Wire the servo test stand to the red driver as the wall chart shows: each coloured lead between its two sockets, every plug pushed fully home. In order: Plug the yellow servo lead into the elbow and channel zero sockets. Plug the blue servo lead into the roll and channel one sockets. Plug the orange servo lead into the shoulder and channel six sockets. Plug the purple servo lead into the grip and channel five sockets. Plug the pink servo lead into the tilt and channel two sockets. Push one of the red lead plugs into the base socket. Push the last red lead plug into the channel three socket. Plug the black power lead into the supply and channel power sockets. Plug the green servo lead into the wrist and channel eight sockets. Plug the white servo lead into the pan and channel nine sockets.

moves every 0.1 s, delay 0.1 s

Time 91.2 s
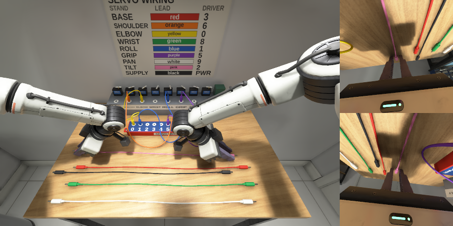C545 R558623318571570501498500600011e567528305 L412623320429570500500500400021e406530295 E500546

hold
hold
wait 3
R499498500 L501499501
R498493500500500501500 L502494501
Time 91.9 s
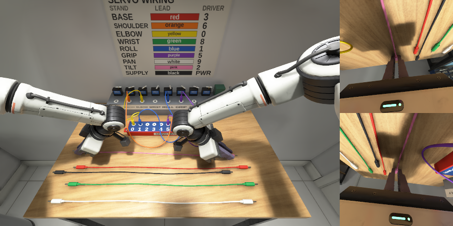C545 R558623318571570501498500600011e567528305 L412623320429571500500500400011e406530295 E500546

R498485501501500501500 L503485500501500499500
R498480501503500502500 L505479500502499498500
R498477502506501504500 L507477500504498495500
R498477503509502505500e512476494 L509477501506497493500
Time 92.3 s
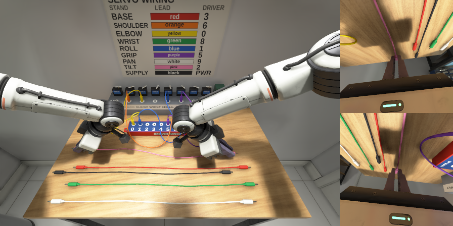C545 R557616318569572504498496600011e571522304 L414616320431573501501502400011e403525292 E500546

R499479505512503507500 L511478502509497490500
R499482506514503509500 L513481503511496488500
R500483506514504509500 L513483503511496487500
R501483507515504509500 L513482503511496487500
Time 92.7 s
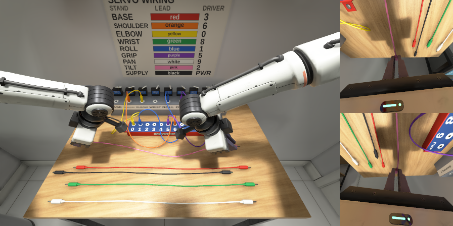C545 R557607320560578516504478597011e579512300 L419607321443582510507517402011e395519285 E500546

R500483507515503509500 L513482503511496486500
R500483507515503510500 L513482503511496486500
R500482507516503510500 L513482503511496487500
R501482507516504509500 L513482504512496487500
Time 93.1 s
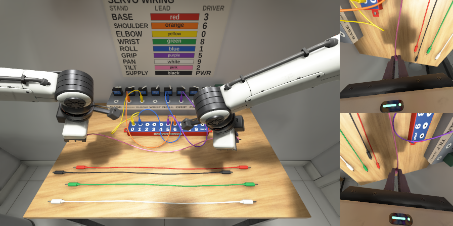C545 R557600323549581531514457589011e589506294 L425599323460589522518531407011e386517276 E500546

R501483507515504510500 L513482504511496487500e484497480
R500484507514503511500e521491485 L513483503511495487500e486498481
R501486508512503512500 L514485504510494487500e487501484
R502488508511503513500 L514488504510493487500
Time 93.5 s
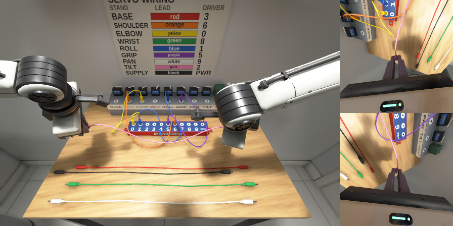C545 R557592326538580547526442577011e599503288 L431591324476590535532542415011e380517268 E500546

R503491508509503515500 L514491505509491487500
R503493509508502516500 L514493505508491488500
R502494509507502517500 L514494505508490488500
R502494509507502517500 L514495505508490487500
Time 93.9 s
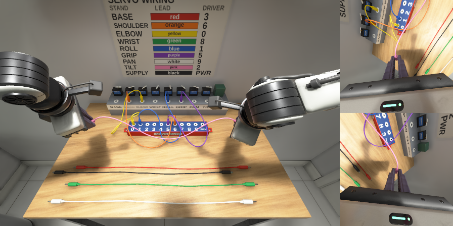C545 R558588330521580556543441568011e614507278 L437587327487588545550545426011e377518266 E500546

R502493509507502517500 L514495505508490487500
R503493510507502517500 L514494505508490487500
R503493509507502518500 L514494505508490487500
R501493509507502517500 L515495505508490487500
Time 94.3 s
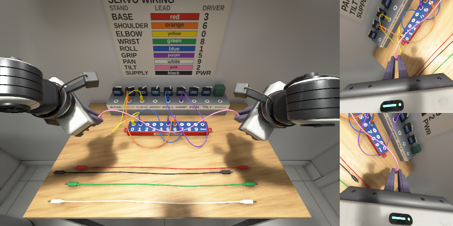C545 R559585334502577564560448561011e627516265 L443585329496584555569542441011e376521264 E500546

R498495508506501516500e516515475 L518496505508489488500
R495497507504500516500e512514478 L521499504507489487500
R490498507502499515500 L525501504505489487500e513499518
R486500506501498514500 L528504503504489487500e518499523
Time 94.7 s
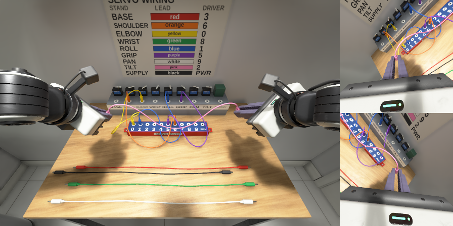C545 R557583338485571569573461556011e633522257 L451584331501577564585533459011e379521270 E500546

R484501507500496514500 L530506502504489487500
R483503507498493513500 L531506501503490486500
R483503507497490512500 L531505501502491486500
R484503509497487511500e501508500 L529506501501492487500
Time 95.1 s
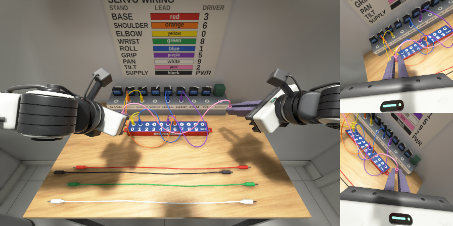C545 R550584341466568565574476563011e634524255 L465586332506573568595516475011e388524281 E500546

R486502516497486509500 L526507504501494489500
R489502523496487507500 L521507509500496491500
R493501532496488504500 L513506515500498494500
R496501539497489502500 L507506520500499497500
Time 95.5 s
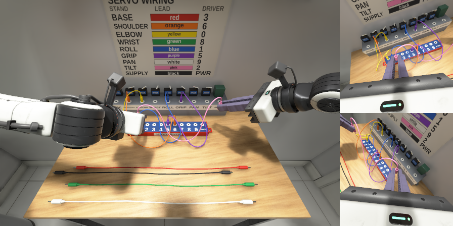C545 R545586349446566553562489577011e631525262 L475589335510571569599502483011e394529287 E500546

R498502543497489500500 L503507523e504503503
R499504544496490499500 L501509524501500499500e503503502
R499506539496492500500 L500514521
R500509531497495500500 L500521517
